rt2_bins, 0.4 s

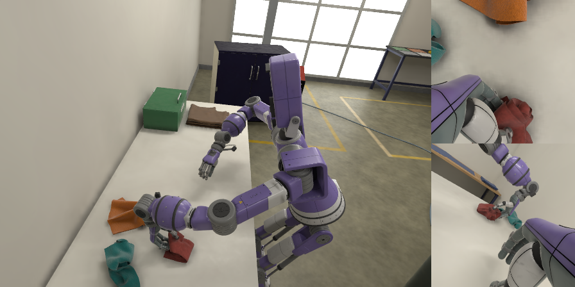R 401 -120 83, 15 31 -94, 40 85 34, 36, tips 15 21 124, 21 72 125, 4 72 125, -13 72 122. L 507 257 47, -83 -4 -56, -56 -3 83, 18, tips 16 -36 122, 21 -68 124, 4 -70 124, -12 -69 122. Base. Camera 387 968 991, -1 -84 -54, -99 -5 9

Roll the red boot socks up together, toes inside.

0 128 128 128 128 128 128 158 128 128 128 128 128 128 128 128 128 128 128 128 134 128 132 128 117 128 134 127 144 132 128 117 130 128 116 131 128 117 130 128 128 128
